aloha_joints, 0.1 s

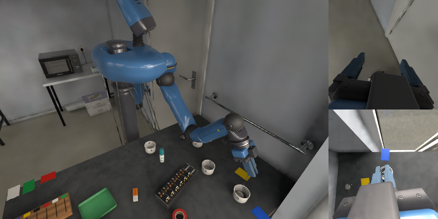R joints 95 46 95 6 -108 -7, 50 -852 948, 6 -55 -83, -99 -11 0, 11. L joints 50 -13 128 0 -92 0, 302 482 667, 25 30 -92, 77 -64 0, 94. Torso joints 469. Base. Camera -480 -992 1534, 48 69 -55, 81 -59 -2
[0.874, -0.219, 2.229, -0.001, -1.611, 0.001, 1.00, 1.655, 0.809, 1.657, 0.111, -1.887, -0.124, 0.12, 0.469, 0.000, 0.000, 0.000]

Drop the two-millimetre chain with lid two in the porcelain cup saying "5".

[0.874, -0.220, 2.229, -0.001, -1.611, 0.001, 1.00, 1.650, 0.772, 1.600, 0.096, -1.851, -0.134, 0.09, 0.469, 0.000, 0.000, 0.000]
